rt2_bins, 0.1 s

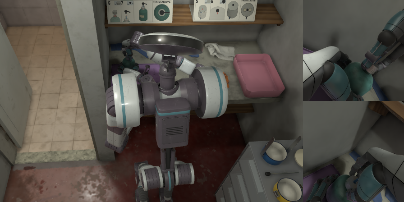R 717 110 150, 0 -2 -100, 95 32 -1, 36, tips 22 28 153, 33 85 155, 9 84 154. L 711 108 69, 95 -5 -31, -5 -100 0, 82, tips 22 -8 153, 30 -110 155, 6 -111 155. Base. Camera -676 232 1480, 59 -13 -80, -16 -99 4

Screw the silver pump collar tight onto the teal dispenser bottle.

0 128 127 128 129 129 165 170 128 128 128 128 128 128 128 128 128 128 128 128 128 128 128 111 128 128 128 128 128 128 128 128 128 128 128 128
